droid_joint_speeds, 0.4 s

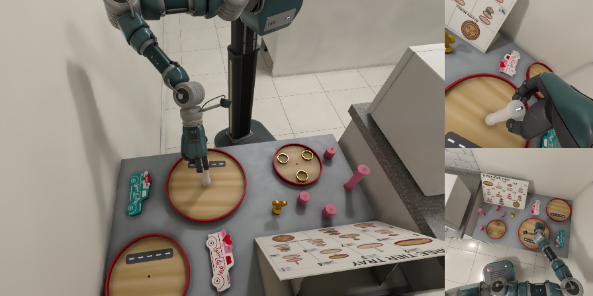R joints 52 104 -77 118 50 -40 64, 396 -477 928, 0 1 -100, 90 -43 -1, 32, tips 15 20 124, 24 67 125, 6 68 125, -10 42 58, -22 42 52. Torso joints 723. Base. Camera 792 -610 1579, -51 27 -81, 50 87 -3

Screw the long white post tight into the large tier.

[0.10, -0.48, 0.14, 0.01, -0.11, -1.58, 1.65, 0.82, 0.000, 0.000, 0.000, 0.000, 0.000, 0.000, 0.000, 0.000, 0.000, 0.000, 0.000, 0.000, 0.000, 0.000, 0.000, 0.000, 0.000, 0.000, 0.000]
